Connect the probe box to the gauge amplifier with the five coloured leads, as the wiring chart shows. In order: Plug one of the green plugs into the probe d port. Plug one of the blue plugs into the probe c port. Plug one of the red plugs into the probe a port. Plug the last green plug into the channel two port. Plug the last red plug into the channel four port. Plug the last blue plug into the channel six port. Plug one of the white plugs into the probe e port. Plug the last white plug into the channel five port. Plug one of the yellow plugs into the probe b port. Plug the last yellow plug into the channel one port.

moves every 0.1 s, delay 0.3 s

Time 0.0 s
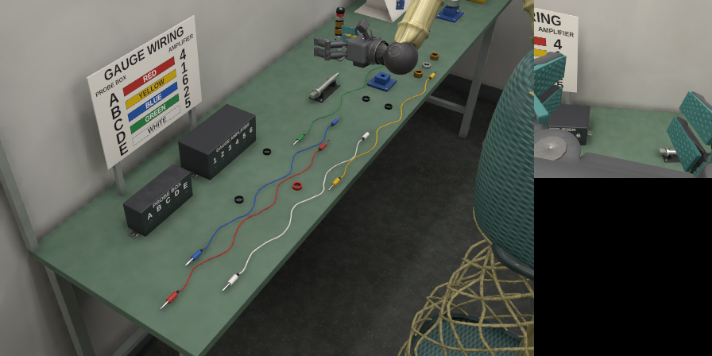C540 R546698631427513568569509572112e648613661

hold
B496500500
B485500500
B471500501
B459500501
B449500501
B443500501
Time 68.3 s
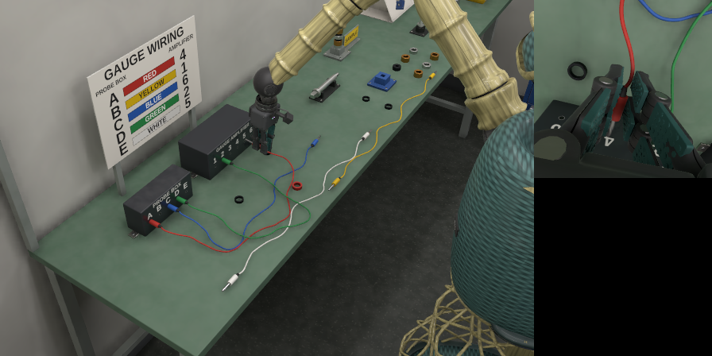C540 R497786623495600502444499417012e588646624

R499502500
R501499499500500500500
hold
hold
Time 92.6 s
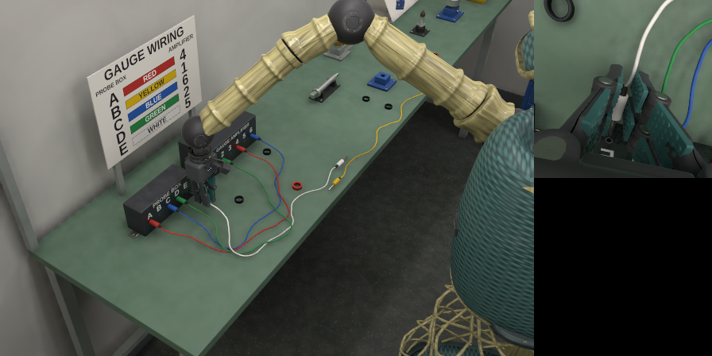C540 R458791573500600500444500417012e555666593

R497500500
R496500501
R495500502
R495500502
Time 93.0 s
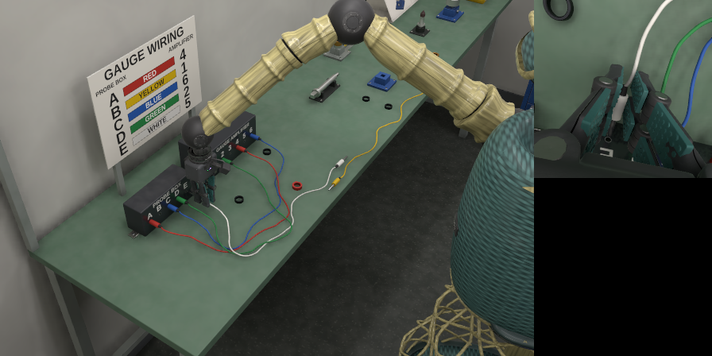C540 R457792573500600500444500417012e554666593

R496500502
R496500503
R495501503
R495500503
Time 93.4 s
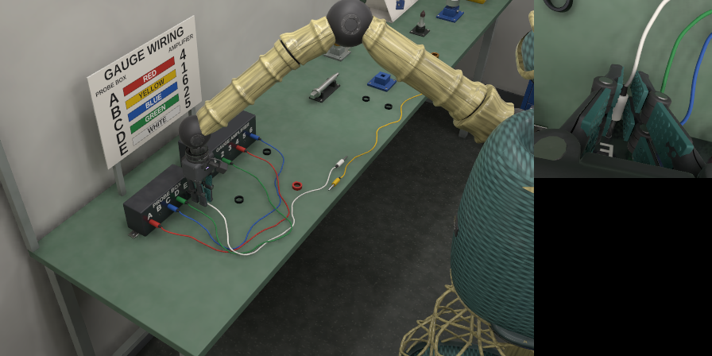C540 R455792574500600500443500418012e554667593

R495499503
R495499503
R494500503
R494500503
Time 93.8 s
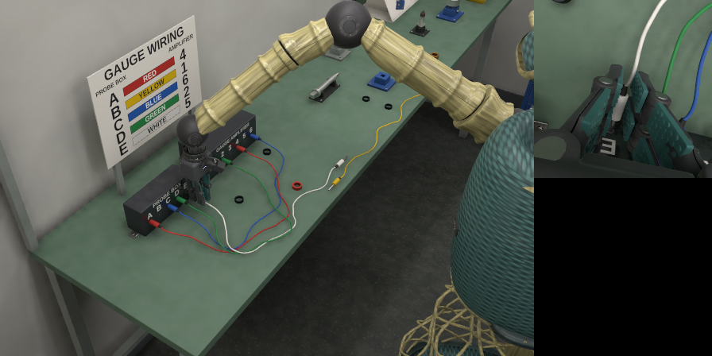C540 R454792575501600500444500417012e553669594

R493499504
R493500504
R492500505
R491500505
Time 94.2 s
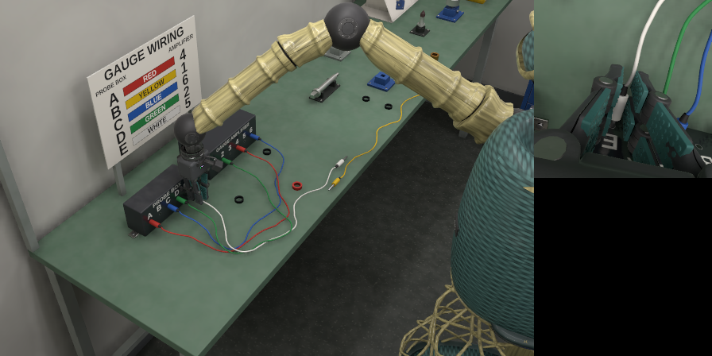C540 R452792576501600499443500418012e552671594

R490500506
R490500506
R491500505
hold
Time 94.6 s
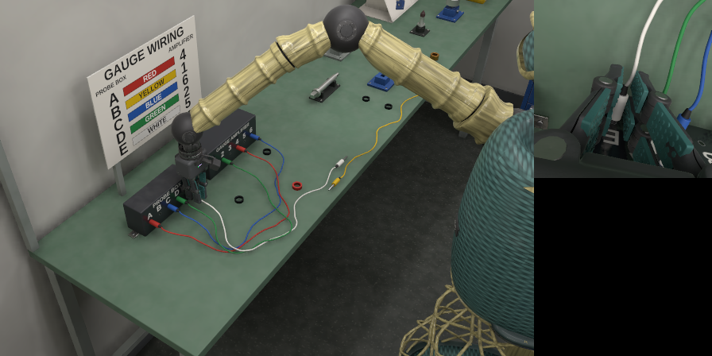C540 R451792577502600499443500418012e551672594

hold
hold
R498500501
R501500499
R502500498
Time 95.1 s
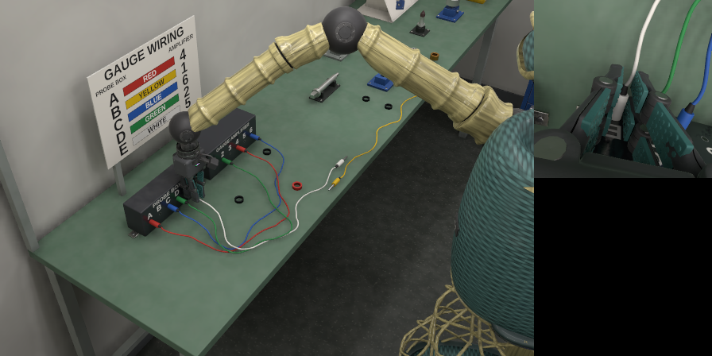C540 R450792578502600499443500418012e551673594

hold
hold
R501499499501500500513
hold
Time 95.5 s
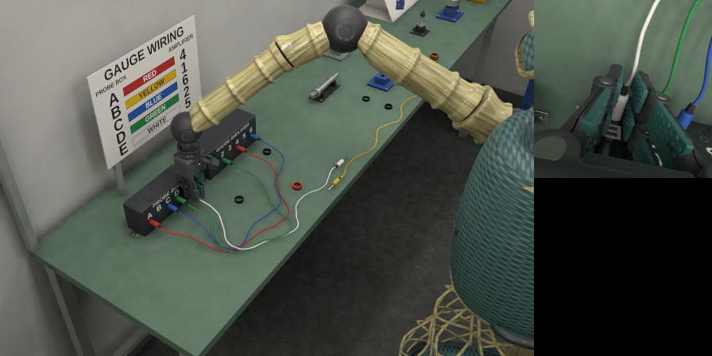C540 R450792578500600500443500418012e551672594

hold
R501497499
R503489498e505494504
R506479497e510486505
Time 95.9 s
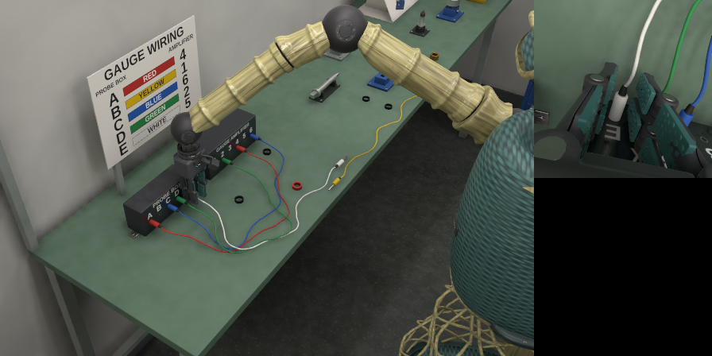C540 R450792577500600500443500418025e551671593

R514471500500501501500e517475505
R522468504500503503500
R533474511499509506500
R543481518499515510500
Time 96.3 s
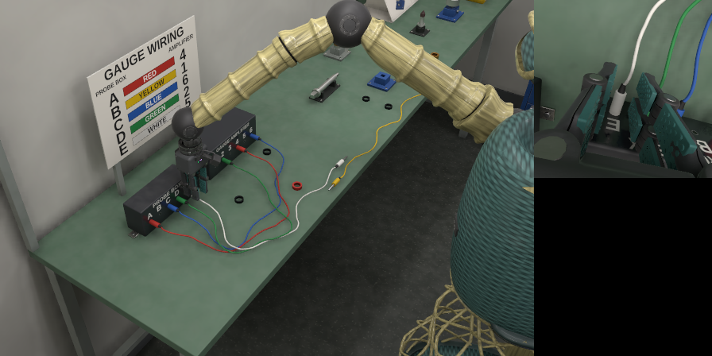C540 R453784577499600500443500418025e556665595

R549486523499518511500
R551487523499518511500
R552490523499517510500
R553493523500516509540
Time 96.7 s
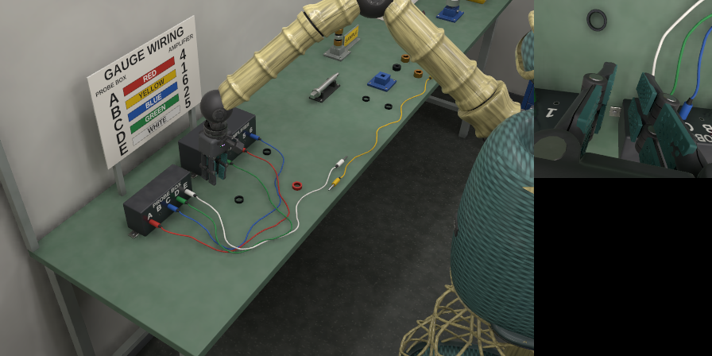C540 R470775584486599501429490430025e573645598

R552496522499517507540e535469484
R549498520498519504540e529476484
R547501520497521501523e523482485
R546504519497523498500e518486487
